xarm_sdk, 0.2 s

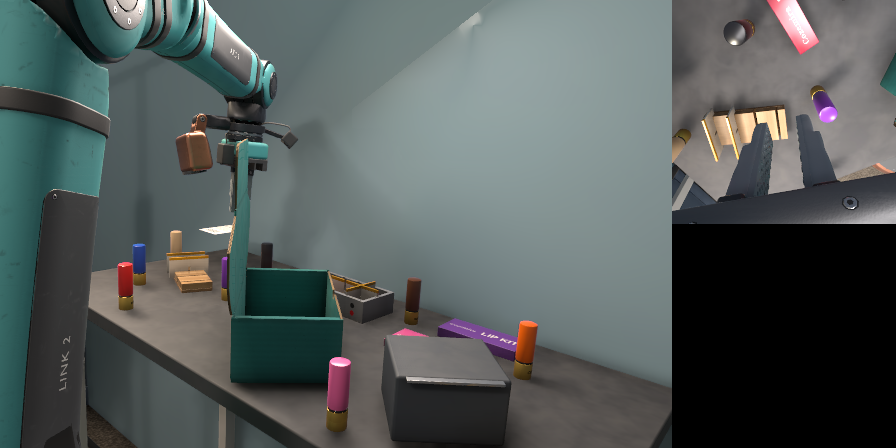R 606 374 157, -7 1 -100, -29 -96 1, 22. Base. Camera -28 -395 329, 75 63 -19, 65 -76 6
arm.set_servo_cartesian([605.8, 374.4, 156.9, 179.5, 4.1, -16.9])
arm.set_gripper_position(168)
base.move(0.0, 0.0, 0.0)

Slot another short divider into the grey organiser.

arm.set_servo_cartesian([580.7, 430.5, 125.2, 179.9, 3.5, -20.4])
